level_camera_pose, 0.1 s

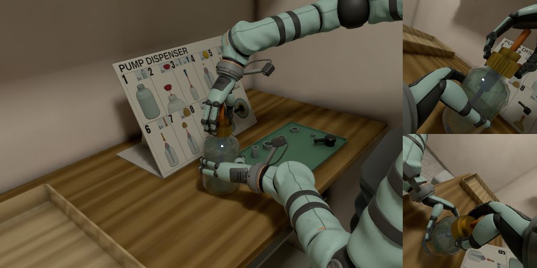R 36 348 727, 1 100 1, -66 1 -75, 45, tips 12 8 104, 20 66 105, 6 65 105. L 36 434 716, -24 24 94, 97 0 25, 81, tips 13 14 101, 18 -81 106, 4 -81 106. Base. Camera 513, -1 45 89, 100 2 0
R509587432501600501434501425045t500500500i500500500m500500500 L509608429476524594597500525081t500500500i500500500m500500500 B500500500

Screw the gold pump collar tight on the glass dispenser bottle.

R509587432500600500410500456028t502526496i499487498m499488497 L509608429476524594597500525068t499487502i499520502m500511499
